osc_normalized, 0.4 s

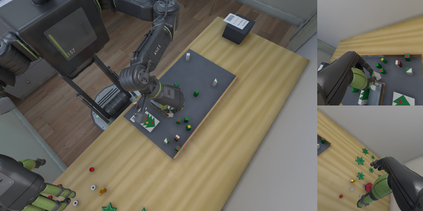R 479 -335 273, 0 0 -100, 100 0 0, 96, tips 15 -12 123, 21 106 124, 4 106 125, -13 107 122, -28 104 102. L 559 28 136, -1 0 -100, -79 -62 0, 4, tips 15 -33 125, 15 -59 126, 6 -44 68, -10 -41 61, -22 -40 55. Base. Camera 673 -151 672, -28 28 -92, 77 64 -4

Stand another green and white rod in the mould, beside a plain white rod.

[0.000, 0.000, 0.000, 0.000, 0.000, 0.000, -1.00, 0.000, 0.000, 0.000, 0.000, 0.000, 0.000, 0.000, 0.000, 0.000, 0.000, 0.000, 0.000, 0.000, 0.000, 0.000, -0.199, 0.102, -0.015, 0.002, 0.001, 0.742, 1.00, 0.000, 0.000, 0.000, 0.000, 0.000, 0.000, 0.000, 0.000, 0.000, 0.000, 0.000, 0.000, 0.000, 0.000, 0.000, 0.000, 0.000, 0.000]
